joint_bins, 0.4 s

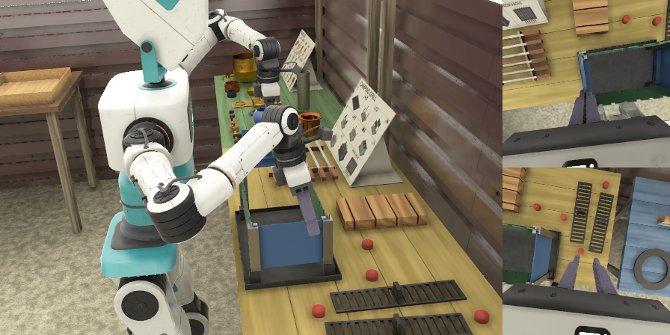R joints 92 78 -74 124 -89 95 45, 404 -339 272, 24 1 -97, 1 -100 0, 34. L joints 128 44 -111 118 -64 84 68, 373 175 291, 0 0 -100, 1 -100 0, 3. Torso joints 392. Base. Camera 223 -1393 920, 5 90 -43, 100 -8 -6

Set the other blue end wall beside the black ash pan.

128 128 128 128 128 128 128 67 125 128 126 130 124 124 130 0 128 128 128 128
